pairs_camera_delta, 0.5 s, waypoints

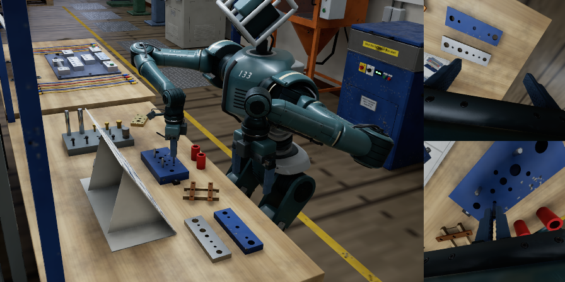R -136 41 1573, -4 90 43, 5 -43 90, 7. L 100 96 1124, -4 90 44, 59 37 -72, 110. Base. Camera 809, 4 -90 -43

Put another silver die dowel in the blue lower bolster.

R: position x=-1 y=+18 z=+9 grip=-7 | base forward=+0 left=+0 turn_left=+0.0
